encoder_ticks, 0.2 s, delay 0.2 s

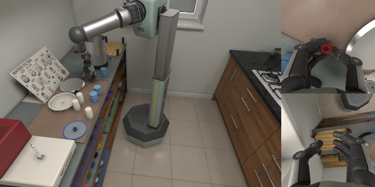R joints 141 66 -136 117 -84 17 27, 438 -403 1222, 0 -1 -100, -28 96 -1, 25, tips 0 -23 145, 23 21 147, 0 21 146, -23 20 146. L joints 72 58 -113 100 -50 -16 -3, 427 333 880, 3 -3 -100, 66 75 0, 25, tips 0 18 143, 23 -12 145, 0 -25 148, -23 -12 145. Torso joints 923. Base. Camera -443 1181 1723, 31 -69 -66, -90 -44 3
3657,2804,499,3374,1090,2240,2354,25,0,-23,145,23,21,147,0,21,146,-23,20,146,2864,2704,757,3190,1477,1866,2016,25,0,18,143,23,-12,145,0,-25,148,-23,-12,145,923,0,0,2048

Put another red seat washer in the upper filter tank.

3658,2805,499,3375,1089,2239,2354,25,0,-22,145,23,21,147,0,21,146,-23,21,146,2903,2736,775,3245,1420,1869,2041,11,0,21,145,23,-18,146,0,-17,146,-23,-18,146,923,0,0,2048
